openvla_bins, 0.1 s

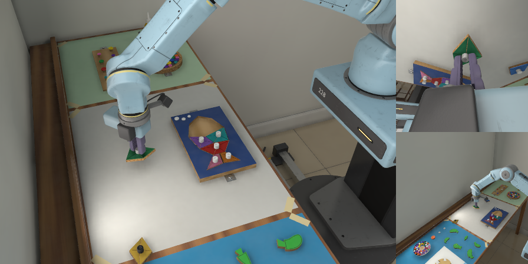R -136 37 899, 2 75 66, -87 -32 38, 12. Base. Camera 690, -1 -75 -67

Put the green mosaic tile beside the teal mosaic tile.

136 123 133 128 150 148 33 128 128 128
